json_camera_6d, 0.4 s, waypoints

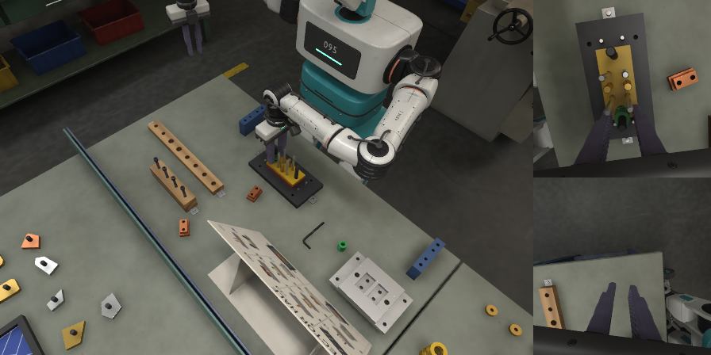R -252 -449 1281, -1 58 81, 89 -37 28, 22. L 30 -70 1172, 0 58 82, -73 55 -39, 34. Base. Camera 983, 1 -58 -82
{"right": {"position": [-0.252, -0.449, 1.281], "rotation": [-0.460, -0.724, 0.514, 0.888, -0.368, 0.276], "gripper": 0.022}, "left": {"position": [0.030, -0.070, 1.172], "rotation": [0.678, 0.600, -0.423, -0.735, 0.554, -0.392], "gripper": 0.034}, "base": [0.000, 0.000, 0.000]}

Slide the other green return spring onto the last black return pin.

{"right": {"position": [-0.252, -0.449, 1.281], "rotation": [-0.460, -0.724, 0.514, 0.888, -0.369, 0.275], "gripper": 0.022}, "left": {"position": [0.032, -0.105, 1.119], "rotation": [0.678, 0.601, -0.422, -0.735, 0.554, -0.392], "gripper": 0.034}, "base": [0.000, 0.000, 0.000]}
